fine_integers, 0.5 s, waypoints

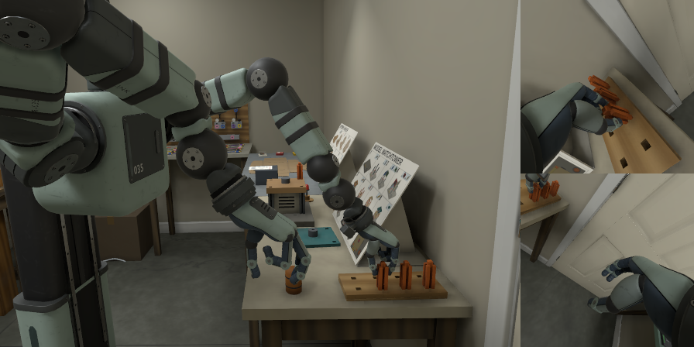R 422 -187 1003, -1 1 -100, 100 0 -1, 44, tips 13 11 105, 20 68 106, 5 68 105, -8 34 56. L 602 140 858, 0 0 -100, -98 -21 0, 9, tips 13 -23 105, 13 -52 106, 5 -37 62, -8 -34 55. Base. Camera 524 -703 1267, -22 95 -22, 98 22 -4
42218,-18709,100287,-22158,-22084,18,4448,1310,1066,10483,2046,6778,10553,514,6771,10523,-821,3380,5557,60197,14029,85787,-24384,19801,36,895,1253,-2298,10511,1297,-5231,10624,477,-3675,6241,-834,-3397,5500,0,0,0

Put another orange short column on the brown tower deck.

42228,-18720,100281,-22161,-22088,22,4482,1324,1090,10482,2044,6822,10552,509,6750,10519,-824,3401,5507,60003,14513,91597,-24400,19782,16,0,1258,-2585,10382,1279,-5033,10455,478,-3690,5910,-834,-3397,5300,-3,11,0
